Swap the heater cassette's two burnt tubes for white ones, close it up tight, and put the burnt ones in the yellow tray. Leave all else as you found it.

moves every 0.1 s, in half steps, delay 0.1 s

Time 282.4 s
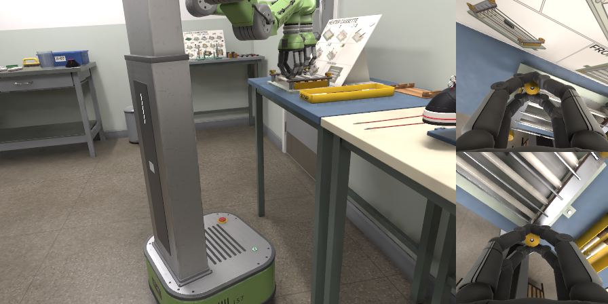C521 R557544565500600500559500419000t519494647i518502645m482506647r482500645e518498501 L585544629501600500532500405000t519504646i518498645m482496646r482502646e514479597

R497498500500620500500e504508505 L498498497500620500500i500521488r500479487e503520500
R497498500500620500500i500480488m500477487 L498498497500620500500t499487493i500519489m500521488r500480488
R497498500500620500500t499516491 L498500497500620500500t499488494i500519489m500520489r500481489
R497498500500620500500m500476487 L498500497502620499500t499488494i500521488m500522488r500480488
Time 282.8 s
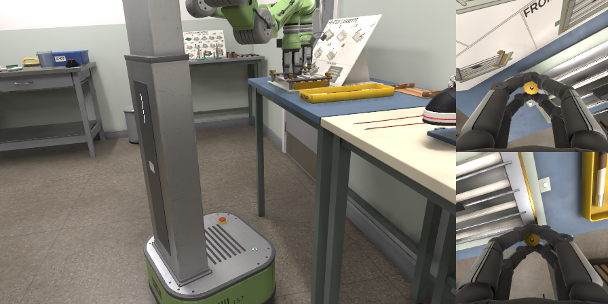C521 R557544565500600500474500403000t519494647i518502645m482507647r482500645e518501501 L585544629501600500446500416000t519503645i518497646m482497646r482502646e514483597

R497498500500620500500i500479488r500520488 L498498497502620499500t499487493i500522487m500522487r500479487
R497498500500620500500i500480488r500519489 L498498497501620502500t499488494i500521488m500521489r500480489
R497498500500622500500i500479488r500520489e504512505 L499498498501622502500e507500502
R497498500500620500500i500480488r500518489 L499498498500620500500t499489494m500520488r500481489
